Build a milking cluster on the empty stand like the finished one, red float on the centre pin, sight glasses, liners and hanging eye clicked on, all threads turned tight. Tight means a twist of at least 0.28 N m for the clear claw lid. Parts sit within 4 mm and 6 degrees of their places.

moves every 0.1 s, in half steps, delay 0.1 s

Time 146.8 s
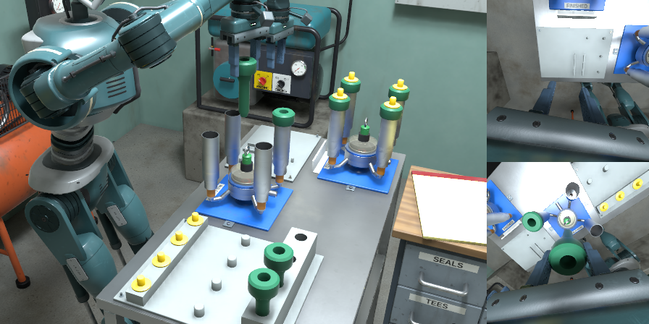C530 R503608548501600500430501429054e459573489 L526631622500600499444500417042e479592678

R470512592501494502500
R480518568500496500500
R488520539
R494514516502498499500
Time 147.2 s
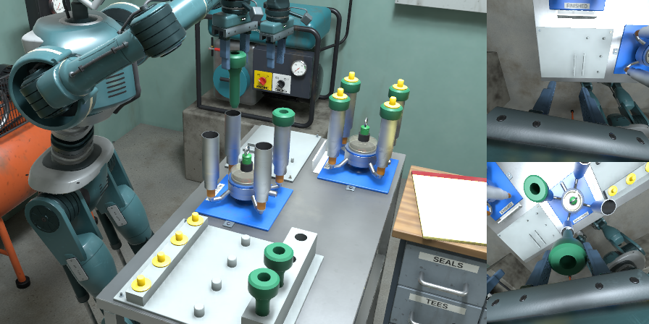C530 R498611565501600499433500426054e463572500 L526631622500600499444500417042e479592678

hold
hold
hold
R499510496
R498522494499500502500
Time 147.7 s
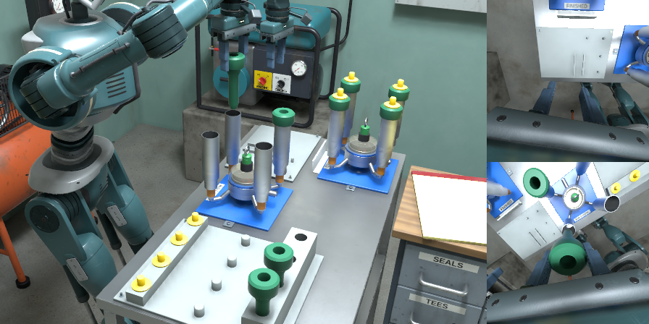C530 R498612566501600500433501426054e463572501 L526630622500600499444500417042e479593678

R501536496
R500548500
R500570500e509524487
R499584498e511530486
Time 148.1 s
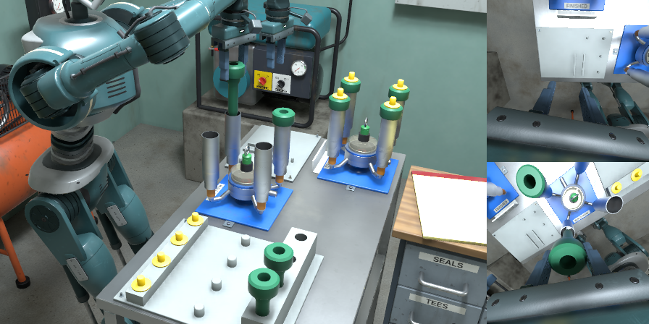C530 R498619566500600500433500426054e465576500 L526631622500600499444500417042e479593678

R499582498e513532488
R500568500e510526491
R498550501e506520492
R498536501
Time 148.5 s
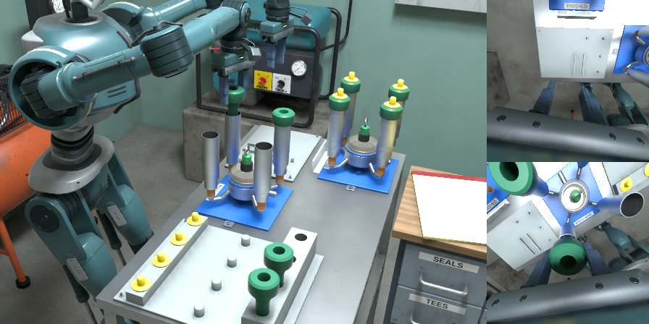C530 R498636565500600499433500426054e467581497 L527630622500600499444500417042e479592678

R500530500
R500530500
R500528500
R500526500
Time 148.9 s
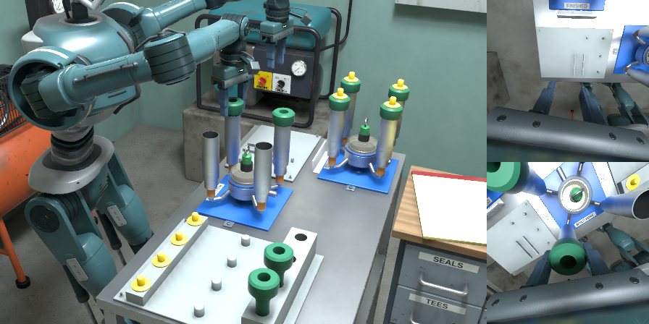C530 R498642566500600499433500426054e468585497 L526631622500600499444500417042e479593678

R498534499
R499542498501500502500
R499542498
R499538498
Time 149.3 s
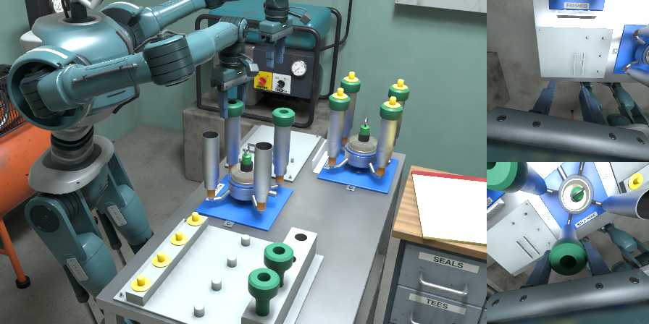C530 R498644566501600500433501426054e468585497 L526630622501600499444500417042e479592678

R499522498
R499506498
R499502498
hold
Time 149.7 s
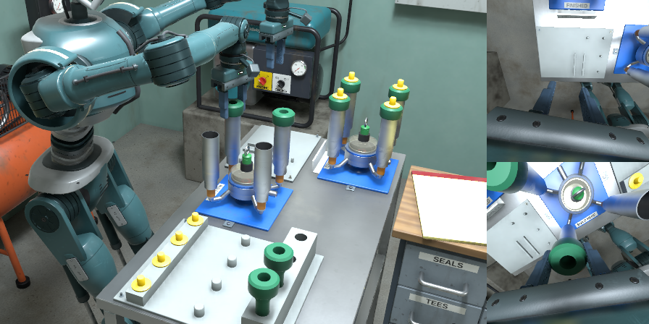C530 R498644566501600501433501426054e468586496 L526631622500600499444500417042e479593678

hold
hold
hold
R498502499499500502518
hold
